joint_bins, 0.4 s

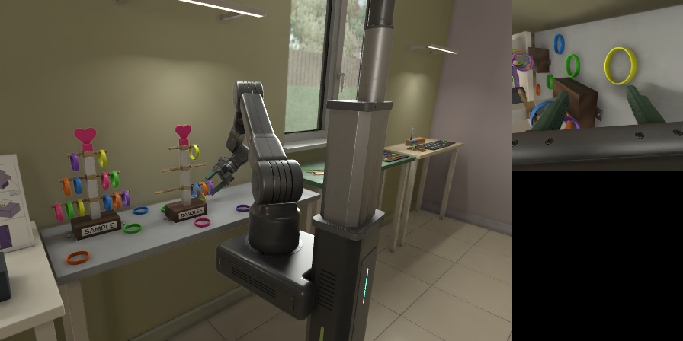R joints 35 67 56 50 82 -53, 608 -221 69, 25 75 -61, 10 -64 -76, 77. Torso joints 451. Base. Camera -419 636 522, 63 -73 -27, -75 -66 3

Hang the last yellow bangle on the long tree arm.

125 122 139 131 101 70 178 128 128 128 128
